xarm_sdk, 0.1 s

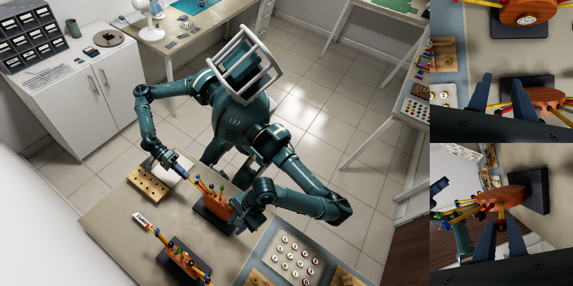R 375 71 147, -25 92 -31, 9 -30 -95, 17. L 373 369 242, 34 0 -94, -1 -100 0, 30. Base. Camera 610 474 1036, -40 -42 -81, -78 62 7
right.set_servo_cartesian([375.2, 70.8, 146.8, -108.2, -0.3, 15.2])
right.set_gripper_position(131)
left.set_servo_cartesian([372.9, 368.8, 241.8, -180.0, -20.0, -0.5])
left.set_gripper_position(231)
base.move(0.0, 0.0, 0.0)

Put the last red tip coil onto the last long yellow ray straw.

right.set_servo_cartesian([374.4, 73.8, 146.3, -108.3, -0.4, 15.3])
right.set_gripper_position(86)
left.set_servo_cartesian([372.9, 369.0, 241.7, -180.0, -20.0, -0.5])
base.move(0.1, 0.0, 0.0)
